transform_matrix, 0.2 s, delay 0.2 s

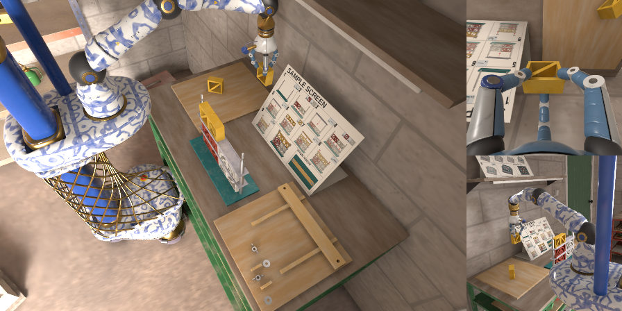R 680 -126 234, 6 -1 -100, 47 88 2, 45, tips 0 -32 146, 28 17 146, -23 14 148. Base. Camera 105 -931 992, 28 51 -81, 88 -47 0
matrix: -0.882 0.467 0.058 0.680 0.468 0.884 -0.008 -0.126 -0.055 0.020 -0.998 0.234; gripper: 0.045; thumb: 0.000 -0.032 0.146; index: 0.028 0.017 0.146; middle: -0.023 0.014 0.148
base: 0.000 0.000 0.000

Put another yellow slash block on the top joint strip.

matrix: -0.879 0.475 0.047 0.604 0.475 0.880 -0.010 -0.197 -0.046 0.013 -0.999 0.292; gripper: 0.031; thumb: 0.000 -0.026 0.145; index: 0.020 0.019 0.145; middle: -0.008 0.003 0.141
